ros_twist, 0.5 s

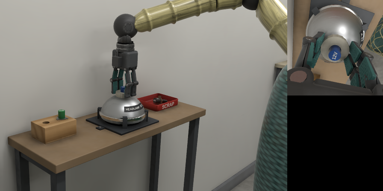R 740 21 122, 1 0 -100, -100 -3 -1, 54. Camera -163 877 466, 66 -70 -28, -72 -69 5

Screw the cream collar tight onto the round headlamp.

twist: {linear: {x: -0.001, y: 0.000, z: 0.002}, angular: {x: 0.01, y: 0.00, z: 0.00}}
gripper: {position: 0.069}
